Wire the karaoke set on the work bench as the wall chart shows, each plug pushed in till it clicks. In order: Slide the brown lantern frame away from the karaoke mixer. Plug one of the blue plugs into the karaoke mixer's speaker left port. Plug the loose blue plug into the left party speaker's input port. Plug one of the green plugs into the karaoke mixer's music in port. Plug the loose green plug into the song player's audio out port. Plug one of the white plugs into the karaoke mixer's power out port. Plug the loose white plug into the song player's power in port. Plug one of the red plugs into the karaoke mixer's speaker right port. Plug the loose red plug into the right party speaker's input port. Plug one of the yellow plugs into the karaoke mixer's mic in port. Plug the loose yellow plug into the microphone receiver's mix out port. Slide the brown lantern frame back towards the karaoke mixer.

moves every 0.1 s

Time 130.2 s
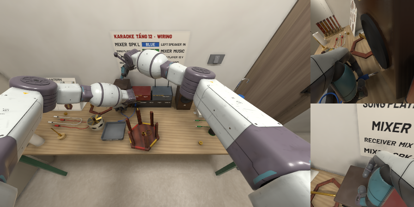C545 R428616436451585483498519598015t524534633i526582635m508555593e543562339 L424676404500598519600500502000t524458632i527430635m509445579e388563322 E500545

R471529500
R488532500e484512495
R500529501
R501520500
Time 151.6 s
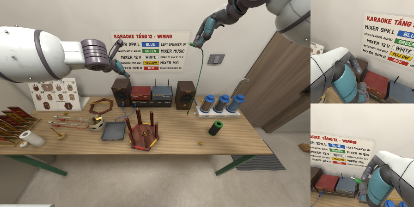C545 R547539384459591508518500598000t524543634i527568637m509555579e653528286 L456577387544582537565499424015t524467633i526417635m509445593e351522289 E500545

hold
hold
hold
hold
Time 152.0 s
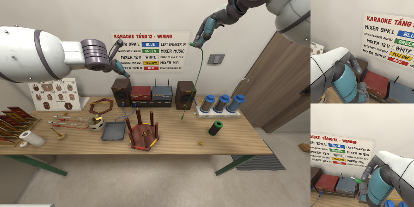C545 R547539384459591508518500598000t524543634i527568637m509555579e653528286 L456577387544582537565499424015t524467633i526417635m509445593e351522289 E500545

hold
hold
hold
hold
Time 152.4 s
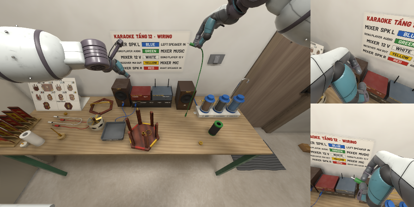C545 R547539384459591508518500598000t524543634i527568637m509555579e653528286 L456577387544582537565499424015t524467633i526417635m509445593e351522289 E500545

hold
hold
hold
hold
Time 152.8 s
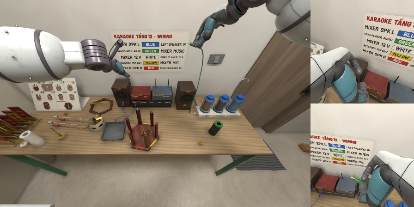C545 R547539384459591508518500598000t524543634i527568637m509555579e653528286 L456577387544582537565499424015t524467633i526417635m509445593e351522289 E500545

hold
hold
hold
hold
